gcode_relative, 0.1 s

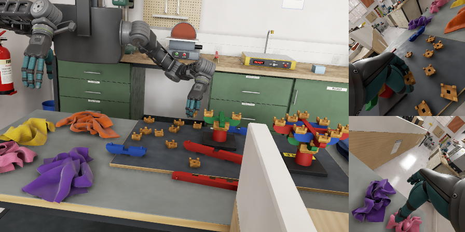R 636 5 304, 0 0 -100, 100 0 0, 96, tips 15 -12 123, 21 106 124, 4 106 125, -13 107 122. L 292 516 105, 1 0 -100, -93 37 -1, 32, tips 15 -21 124, 24 -67 126, 7 -68 125, -10 -40 60. Base. Camera 1573 373 549, -94 5 -34, 2 100 7

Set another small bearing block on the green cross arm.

T2 G91 G1 X3.8 Y14.7 Z15.0 A-0.2 B0.1 C3.2 S16.9
T2 M100 (ring) 0.0 -0.5 -1.4
